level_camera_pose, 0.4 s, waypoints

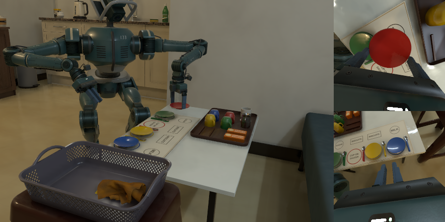R -307 366 1251, 65 71 -26, -38 0 -93, 17. L 77 437 1477, 3 100 2, 48 0 -88, 107. Base. Camera 543, 1 31 95, 100 -4 0
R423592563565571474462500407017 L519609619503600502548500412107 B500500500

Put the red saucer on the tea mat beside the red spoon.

L494617606503600503569500428097
